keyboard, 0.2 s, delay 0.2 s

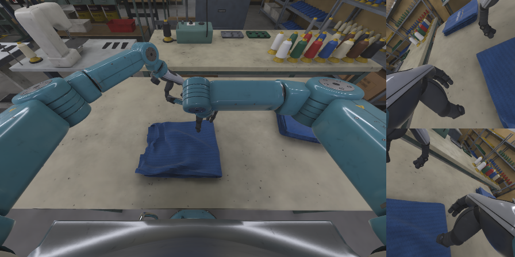R 44 406 314, -8 99 -8, 60 11 79, 60, tips 15 10 125, 21 84 126, 4 84 125. L -82 409 479, -10 99 -6, -86 -12 -49, 60, tips 15 -10 125, 21 -84 125, 4 -84 125. Base. Head 0 54. Camera 531, 0 81 58, 100 0 0

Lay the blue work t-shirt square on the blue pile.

R> d1 f3 k1 e6 x1 L> d5 f2 w1 k1 q1
